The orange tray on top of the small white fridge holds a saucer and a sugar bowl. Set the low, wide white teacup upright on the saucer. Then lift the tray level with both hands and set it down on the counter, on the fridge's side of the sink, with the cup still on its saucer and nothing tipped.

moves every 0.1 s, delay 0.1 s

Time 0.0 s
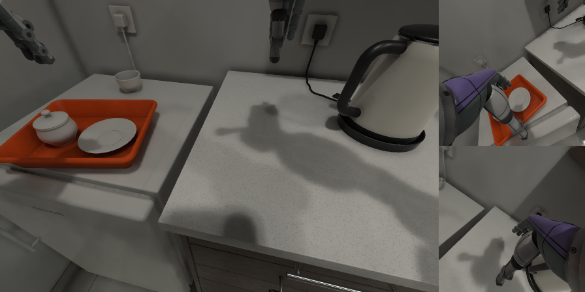C544 R523528344500600500521500598096t515488623i521606624m504606625r487607622e575507279 L427528315500600500479500402096t515512623i521394624m504394625r487393622e375525254

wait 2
Li501500500r500511501
Li502500500m501500500r500542494
Lm502500500r502564467
Li502500500r503552448
Lr503525455
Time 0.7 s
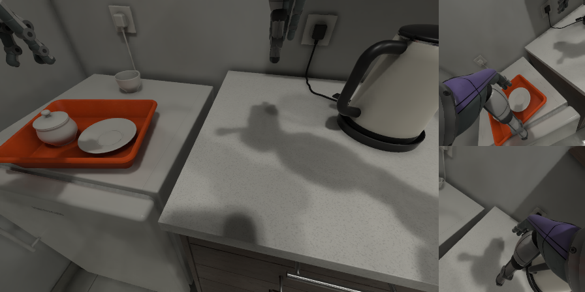C544 R523528344500600500521500598096t515488623i521606624m504606625r487607622e575507279 L427528315500600500479500402096t515512623i523395624m505394625r488436614e375525254

Lr501504475
hold
Li500502501r500499496
L499503506501499500500t500494501i500509501m500506500
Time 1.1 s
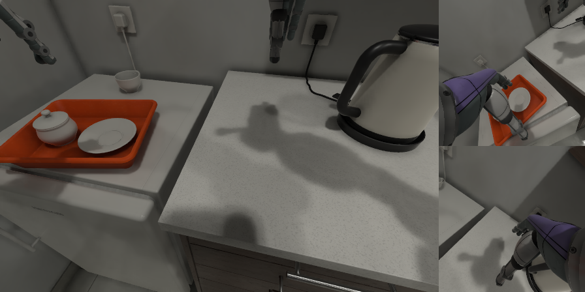C544 R523528344500600500521500598096t515488623i521606624m504606625r487607622e575507279 L427528315500600500479500402096t515512623i524395624m506394625r490460568e375525254

R500500500 L498507515503497499500t500489501i500514501m500512500
L497512528504494498500t500488501i500512500m500512500
L496517540506492497500t500487500i500510499m500512500
L495520549508491497500t500487500i500511500m500512500
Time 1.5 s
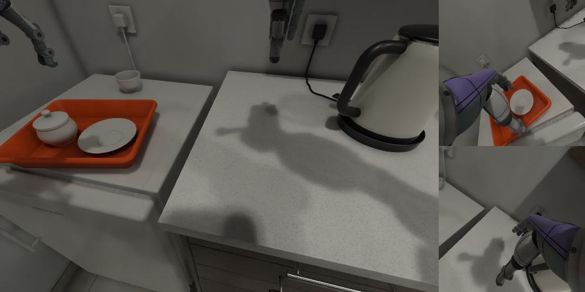C544 R523528344500600500521500598096t515488623i521606624m504606625r487607622e575507279 L427531321501600503483504402081t515502624i524408626m506404625r490459566e375526254

L495522553509490497500t500487500i500512500m500512500
L494523555510489497500t500487500i500513500m500512500
L494523554510489497500t500489500i500512500m500512500
L494523554510489496500t500490500i500511500m500512500
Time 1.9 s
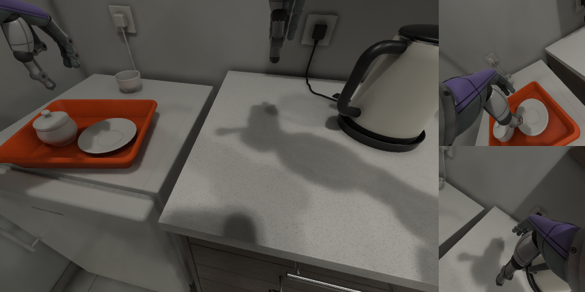C544 R523528344500600500521500598096t515488623i521606624m504606625r487607622e575507279 L424539343504599515497515401052t515487624i524422625m506418625r490459566e376520256

L495523555510489496500t500491500i500505500m500510500
L495523554510490497500t500496500i500504500m500505500
L495524555510490497500t500497500m500503500
L495524555510489496500t500500499i500501500
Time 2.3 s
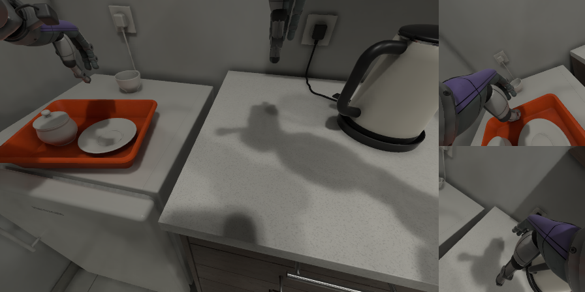C544 R523528344500600500521500598096t515488623i521606624m504606625r487607622e575507279 L422549366505596528513527405030t515476624i524431625m506431625r490459566e383508265

L496523554510489496500t501490498i499505499m500506498r500500498
L496522554510490496500t500498500i499500500m501501500r500501500
L495522554510490497500t500493499i500504499m500503499r500500499
L495523553510489497500t499503501i501498500m500497501r500500501
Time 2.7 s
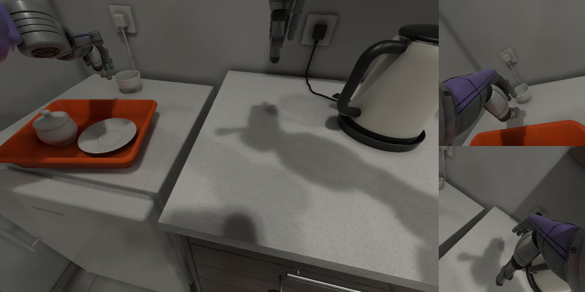C544 R523528344500600500521500598096t515488623i521606624m504606625r487607622e575507279 L420558387505592539527537411022t516472623i523435625m506435624r490459565e394506281

L496521550509490497500
L497517540508492497500i500497501
L499513529506494498500
L499508517504496499500
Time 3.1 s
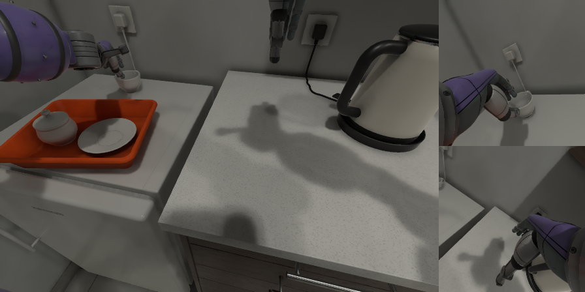C544 R523528344500600500521500598096t515488623i521606624m504606625r487607622e575507279 L418567410502586552542546422025t515473624i524433625m506433625r490460566e408515296

L500502508
hold
hold
hold
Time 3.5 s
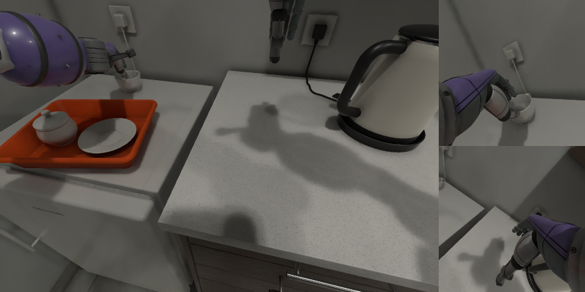C544 R523528344500600500521500598096t515488623i521606624m504606625r487607622e575507279 L417569415501584554545548425026t515473624i524433626m506432625r490460566e413518300

L499499503501500499500
L498498506
L499498505
hold
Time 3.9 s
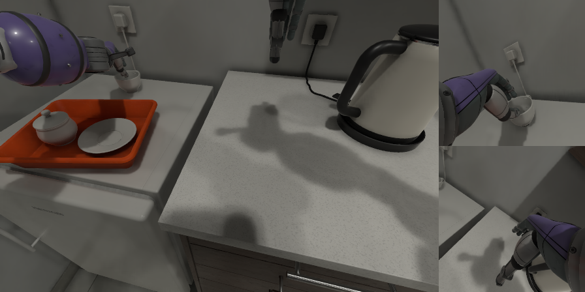C544 R523528344500600500521500598096t515488623i521606624m504606625r487607622e575507279 L417568416502583555545548425026t515473624i524433626m506432625r490460566e413519300

hold
hold
L500510503
L500520506499499501500
L500525507
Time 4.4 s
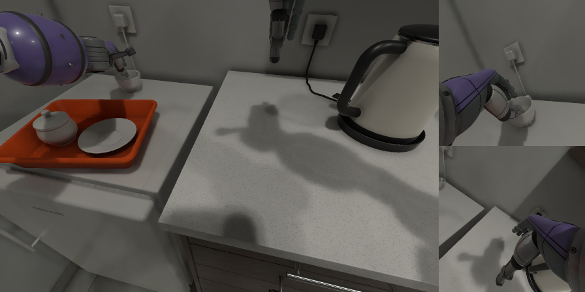C544 R523528344500600500521500598096t515488623i521606624m504606625r487607622e575507279 L417569417502583555545548425026t515473624i524433626m506432625r490460566e414520301

L500523505500500500500t500497500i500504500m500503500
L500522502t500495500i500506500m500505500
L500518502i500506500m500505500
L500511501t500496500i500506500m500505500
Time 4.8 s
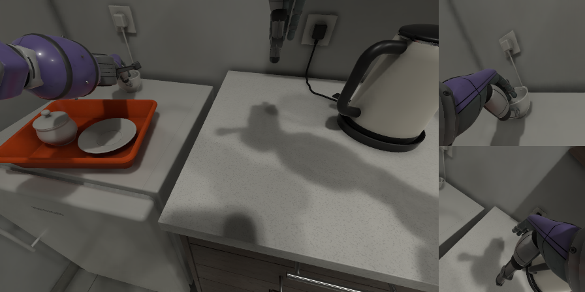C544 R523528344500600500521500598096t515488623i521606624m504606625r487607622e575507279 L417580419501584555545548425021t515471624i524436626m506435625r490460566e418527304

L500504500t500496500i500506500m500505500
Lt500496500i500506500m500505500
Lt500501500i500507500m500505500
Li500507500m500505500
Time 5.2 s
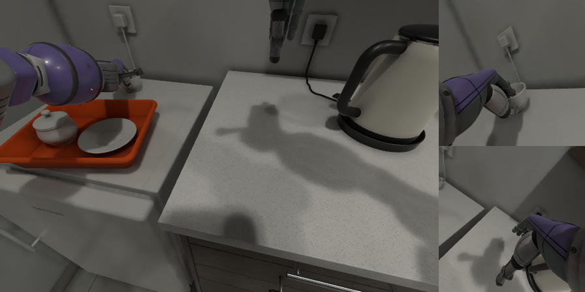C544 R523528344500600500521500598096t515488623i521606624m504606625r487607622e575507279 L417582419501584555545548425010t515467624i524443626m506441625r490460566e419529304

Lm500505500
Lm500505500
L500500500t500496499i499504498m500501499
Lt501489498i498506498m500502498r500500498
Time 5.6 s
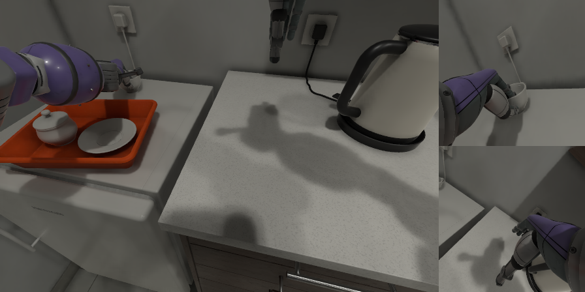C544 R523528344500600500521500598096t515488623i521606624m504606625r487607622e575507279 L417582419501584555545548425006t515469624i524449626m506447626r490460566e419529304

Lt501487496i498506497m500503497r500500497
Lt501491498i499505498m500502499
Lt502490497i499507497m500504498r500500497
L500498500t502487496i498509497m500505498r500500497
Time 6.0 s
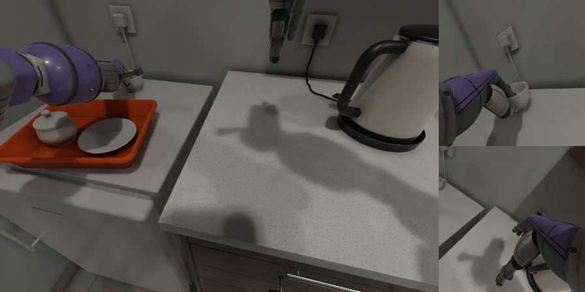C544 R523528344500600500521500598096t515488623i521606624m504606625r487607622e575507279 L417583419501584555545548425001t514465624i523450625m506448624r490460564e419529304

L500488500t502486496
L500476500m499505498r500500497
L500463498t503484495m499505497
L501459493t503484495m499506497r500499497
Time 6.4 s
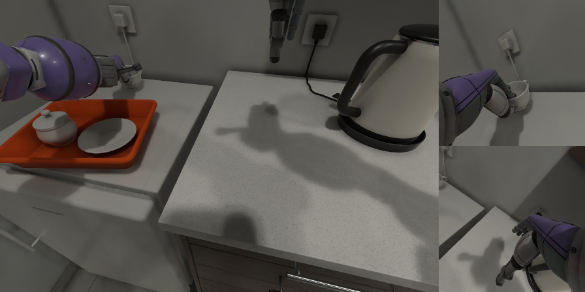C544 R523528344500600500521500598096t515488623i521606624m504606625r487607622e575507279 L417578419501584555545548425000t514465624i524452625m507449624r490460560e419526304

L504464479500497500500t504482493i497509496m499507496
L506478463501494501500t504480493m499508496r500499498
L509488451502492501500r500499498
L510495446502492501500i497510496
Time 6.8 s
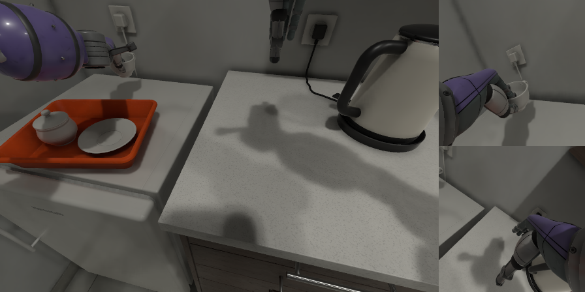C544 R523528344500600500521500598096t515488623i521606624m504606625r487607622e575507279 L418564411498584555548549427000t514464624i524452625m506449624r490459557e410515297

L511499444501492501500r499499499
L511500444501492501500
L511501444501492501500
L510501444501492501500
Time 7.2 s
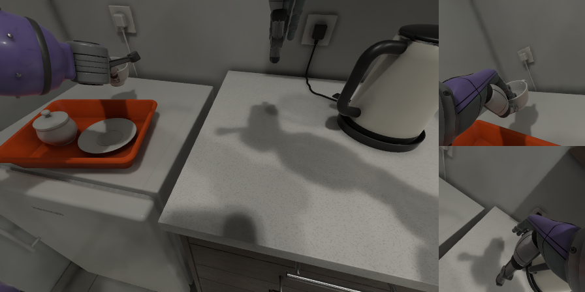C544 R523528344500600500521500598096t515488623i521606624m504606625r487607622e575507279 L422563388491582556556551435000t514465624i524452625m505449624r490457556e398511287

L510500445501492501500
L510501446501491500500
L510504447501491501500
L509510452501492501500
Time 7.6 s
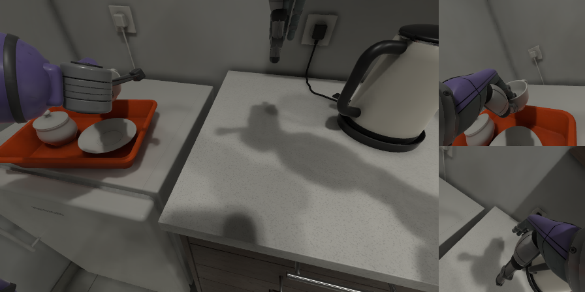C544 R523528344500600500521500598096t515488623i521606624m504606625r487607622e575507279 L426563365484581557563553443000t514465624i524452625m505449624r489457556e392512282

L506520465500494501500
L504529479
L502530491500499500500
L501524497
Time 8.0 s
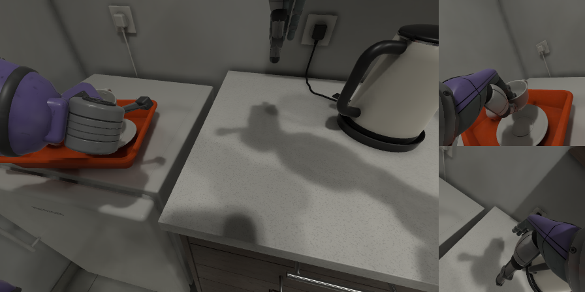C544 R523528344500600500521500598096t515488623i521606624m504606625r487607622e575507279 L429570349478580556566554448000t514465624i524452625m505449624r489457556e394514284

L500515499
hold
hold
hold
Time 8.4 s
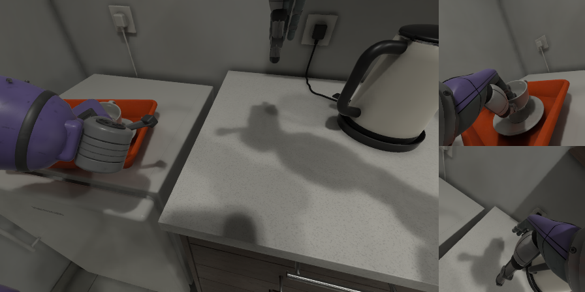C544 R523528344500600500521500598096t515488623i521606624m504606625r487607622e575507279 L429577349478580556567554449000t514465624i524452625m505449624r489457556e395516286

L499499499498500497500
L498499499497500494500
L497498498495500490500
L497498497494500488500t505480492m500508495
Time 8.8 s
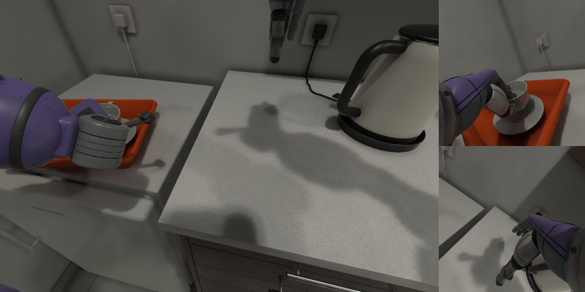C544 R523528344500600500521500598096t515488623i521606624m504606625r487607622e575507279 L429577348482582554569550447000t514465624i524452625m505449624r489457556e393516284

L498498498495500489500
L498499499496500492500
hold
L500499500
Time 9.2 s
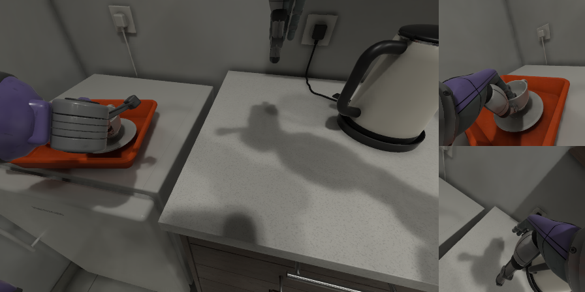C544 R523528344500600500521500598096t515488623i521606624m504606625r487607622e575507279 L428577347495588547575535444000t515465624i524452625m507450624r489457556e388518278

hold
hold
L498502503
L496504506
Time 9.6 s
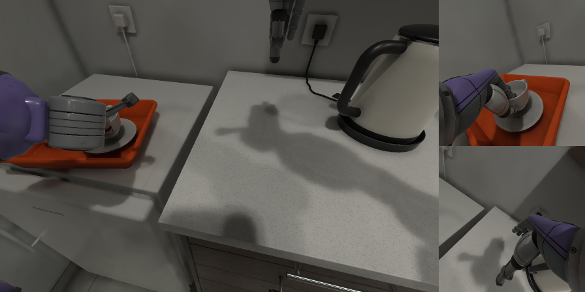C544 R523528344500600500521500598096t515488623i521606624m504606625r487607622e575507279 L428577347495588547576534444000t515465624i524452625m507450624r489457556e387518277

L497503505
hold
hold
hold
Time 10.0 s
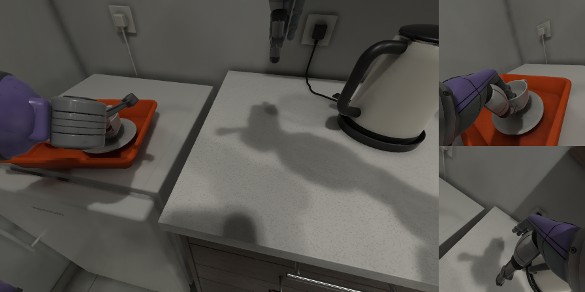C544 R523528344500600500521500598096t515488623i521606624m504606625r487607622e575507279 L427578349495588547576534444000t515465624i524452625m507450624r489457556e388518278

L500501500
L501503500
L501505500
L500505500
L500504500
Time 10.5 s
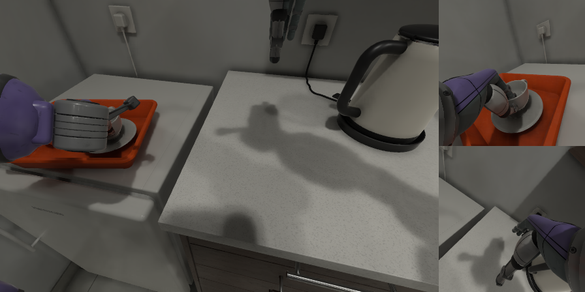C544 R523528344500600500521500598096t515488623i521606624m504606625r487607622e575507279 L428580349495588547576534444000t515465624i524452625m507450624r489457556e388518278

L500504499
L500499500
hold
hold
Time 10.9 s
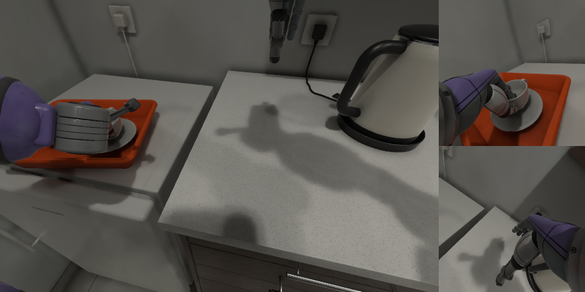C544 R523528344500600500521500598096t515488623i521606624m504606625r487607622e575507279 L427580349495588547576534444000t515465624i524452625m507450624r489457556e388518279

hold
hold
hold
L500500499t505483494i497508497m499507496
Lt502493498i499503499m499503499
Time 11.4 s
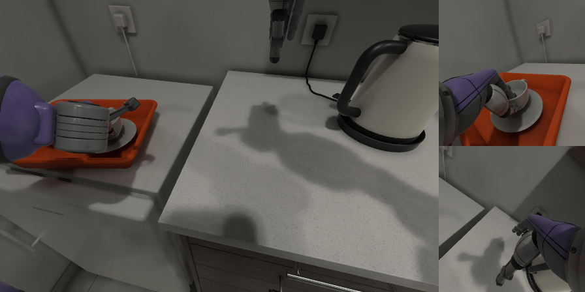C544 R523528344500600500521500598096t515488623i521606624m504606625r487607622e575507279 L427580349495588547576534444000t515465624i524452625m507450624r489457556e388518279

Lt500501500i500499500m500499500
L500500500t500501500
Lt500501500i500498501m500498500
Lt501501500i500496501m500498500
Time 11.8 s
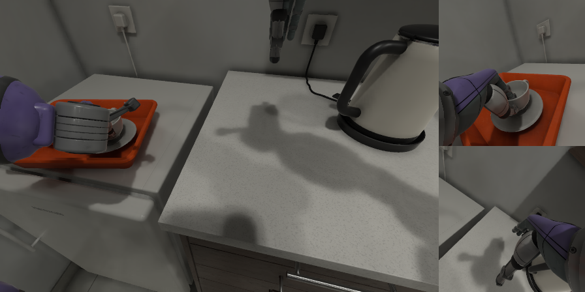C544 R523528344500600500521500598096t515488623i521606624m504606625r487607622e575507279 L427580349495588547576534444002t514467624i524453625m507448624r489457556e388518279

Lt501503500i500493501m500495500
Lt501506500i501485501m500491501r500502505
Li501480500r500501505
Lt500502500i500487499r500500506
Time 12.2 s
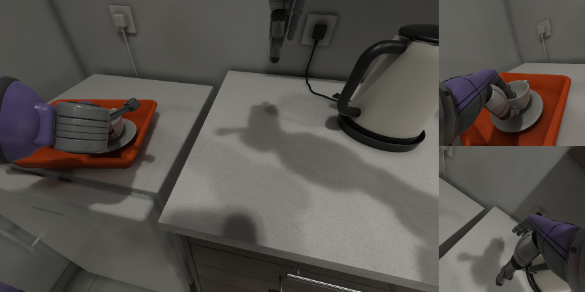C544 R523528344500600500521500598096t515488623i521606624m504606625r487607622e575507279 L427580349495588547576534444014t515471624i524444627m507441625r489459558e388518279

Lt500499500i500497499r501501506
L500496500t500503500i500498500m500494500
L500490499t500502500i500498500
L500479498t500501500r500500501
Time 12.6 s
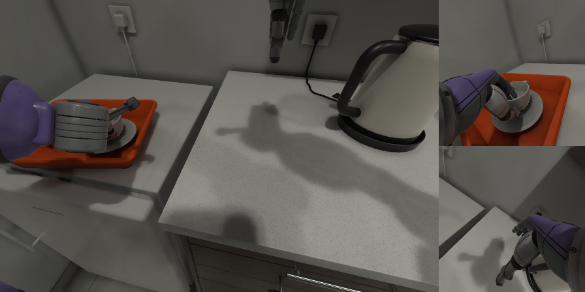C544 R523528344500600500521500598096t515488623i521606624m504606625r487607622e575507279 L427579349495588547575534444023t515473624i524435625m507436625r490460565e388518278

L500470498r500500501
L501466498
L501466497
L500470497
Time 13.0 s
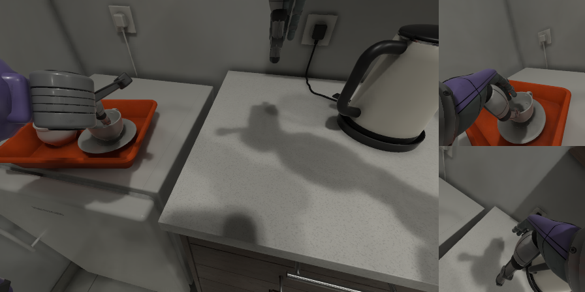C544 R523528344500600500521500598096t515488623i521606624m504606625r487607622e575507279 L428567348495588547576534444026t515474624i524433625m507433625r490460566e386516275

L500476498
L500486499
L500494500
hold
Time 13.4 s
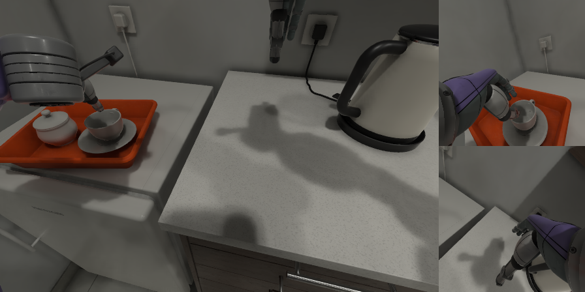C544 R523528344500600500521500598096t515488623i521606624m504606625r487607622e575507279 L428558347495588547576534444026t515473624i524433625m507433625r490460566e385514272

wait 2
Lt500503501i500496501m500499501
Lt500513502i500485502m500491502r500501510
Lt500526501i498475501m499477502r498493535
Lt500533498i497468498m498469500r497467553
Lt500527497m497472499r495441544
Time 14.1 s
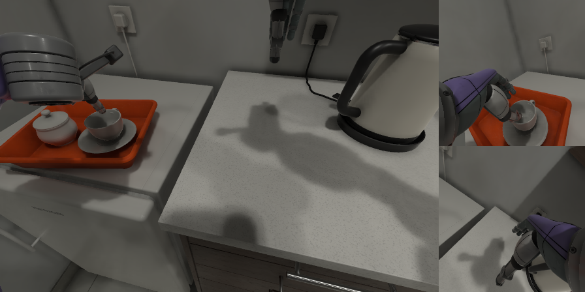C544 R523528344500600500521500598096t515488623i521606624m504606625r487607622e575507279 L428558347495588547576534444049t515485626i524419628m507423627r491462579e385514272

Li499486497m498482498r498442521
Lr501467503
Lr502484498
Rt500501501i500499501m500498500r500498500 Lt500499500i500501500m500501499r501499499
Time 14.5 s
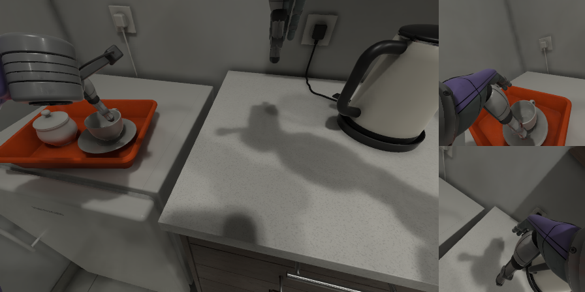C544 R523528344500600500521500598096t515488623i521606624m504606625r487607622e575507279 L428558347495588547576534444096t515512623i521394624m504395626r487400623e385514272

R495504500499503502500t500507501i500493501m500493500r500493500 L495500502499499497500t500493501i500507501m500507499r500506499
R488509500498508505500t500511501i500488501m500488500r500488500 L489500503498497494500t500488501i500512501m500511500r500511500
R479515501497513509500t500515501i500486501m500488500r500488500 L480500506497494490500t500485501i500514501m500513500r500511500
R471520501495517512500t500513500i500488500m500488500r500488500e481505509 L472500508495493487500t500487500i500512500m500513500r500512500
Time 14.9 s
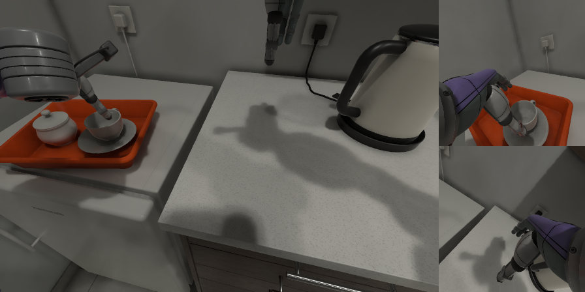C544 R522529344498600499524501597094t515492624i521601625m504602625r488602622e574508280 L426558348497589546577532445094t515508624i521399625m504399625r488401622e384515271

R468523500494520514500t500512500i500489500m500488500r500488500e480503508 L467500509494492484500t500487500i500512500m500512500r500511500
R466525500494522515500t500513500i500489500m500488500r500488500e480507508 L463500510493490483500t500486500i500511500m500512500r500512500
R466526500495522515500t500513500i500489500m500488500r500488500 L463499510493490483500t500487500i500512500m500512500r500512500
R465526500495522516500t500511500i500488500m500488500r500488500 L462499511493490482500t500489500i500512500m500512500r500512500
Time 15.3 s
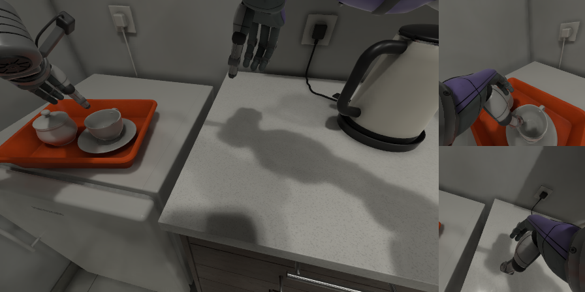C544 R507539344477597495550517585058t515510624i521583626m504584625r488584622e566510284 L413558351513591539588508454057t515489624i521417625m504416625r488417622e379520264

R465526500495522516500t500509500i500489500m500488500r500489500 L462500511494490482500t500491500i500511500m500511500r500505500
R466525499494522515500t500502500i500494500m500495500r500495500 L463501510494490482500t500498500i500502500m500501500r500504500
R466526499494522515500t500502500i500497500m500496500r500496500 L463501509493490482500t500502500i500501500m500501500
R466526499495521515500t500500499i500498500m500499500 L463500510493490483500t500498500i500502500m500502500r500503500
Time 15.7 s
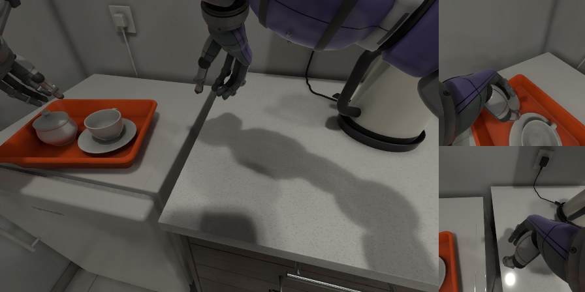C544 R491550344454589498568537563034t515522624i521570626m504571625r488571622e556518288 L398558355532589533592479468033t515477624i521430626m504429625r488427622e378523262

R465527499495522516500t501512498i500492498m500496499e484508503 L462502510493489483500t500493499i500506499
R465526499494522515500t500503500i500499500m500499500e484499501 L463506510493490483500t500499500i500502500m500501500
R465525498494522515500t500509499i500495499m500497499e484494500 L463513509494490484500t500497500i500502500m500501500
R465527498494522516500t499497501i500504501m500501500e483499501 L462520510495491485500t500501500i500498500
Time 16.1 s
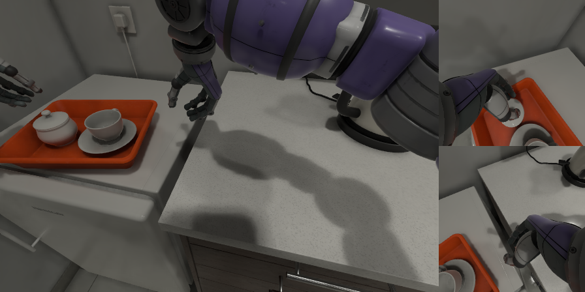C544 R476560344437577509574557537023t516528623i521565625m504568625r488569622e549522289 L383559359550581530587453484028t515475624i521433625m504430625r488430622e380519266

R467524499495521515500 L466525509496493488500i500499500
R469524498495520514500 L471528507496494491500
R474519498496516511500 L478524505497495494500
R481514499497511508500 L485517504499496496500
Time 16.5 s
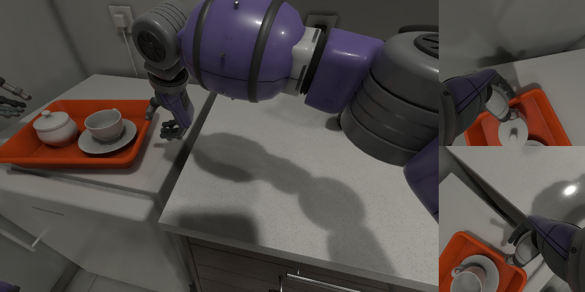C544 R461571344426563525567574509028t515526624i521568626m504569625r488569622e542525290 L370569363562573530577436497029t515475624i521431625m504431625r488430622e386519276

R491507500498506504500 L492508502500498498500
R497502500 L497503501
hold
hold
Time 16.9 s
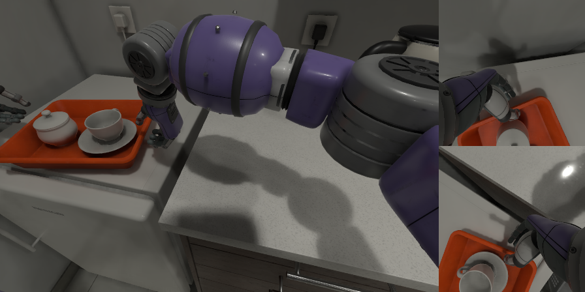C544 R456574344425559531561579499028t515525624i521569626m504569625r488569622e538529290 L366574364564570531574433500029t515475624i521431625m504431625r488430622e390522282

R497508501 L504508500
R494516503501500500500 L509517501
R491519504 L511520503
R489515504t500503500i500496500m500498500r500497500 L511517504t500498500i500503500m500503500r500503500
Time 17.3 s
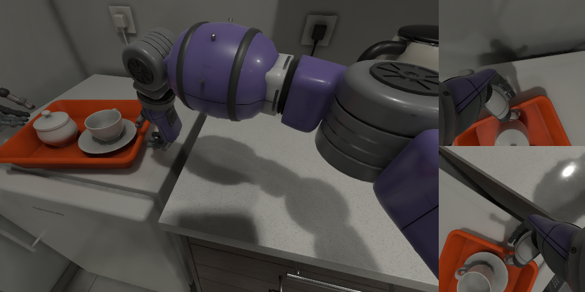C544 R455578344425559531562579500028t515525624i521569626m504569625r488569622e537530290 L367577364563571531574433500029t515475624i521431625m504431625r488430622e389522281

R489512504t500505500i500494500m500496500r500495500 L511515505t500496500i500505500m500505500r500505500
R489509504i500494500r500495500 L510512504i500505500m500505500r500505500
R493506503t500504500i500494500m500496500r500495500 L507507503499500500500t500497500i500505500m500505500r500506500
Rt500499500i500494500m500496501r500495500 Lt500497500i500505500m500505500r500505500
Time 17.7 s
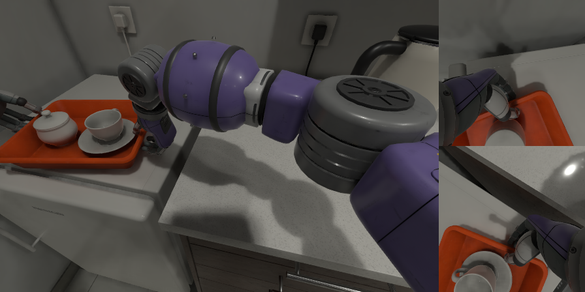C544 R450583346425558531561579500021t515529624i521563626m504566625r488565622e531533289 L372584366563571531574433500022t515472624i521435625m504435625r488435622e389524281

Ri500494500m500496501r500495500 Lt500497500i500505500m500505500r500506500
Ri500494500m500495500r500495500 Lt500497500i500505500m500505500r500506500
Ri500494500m500494500r500495500 Lt500496500i500505500m500505500r500506500
Ri500494500m500494500r500494500 Lt500496500i500505500m500505500r500506500
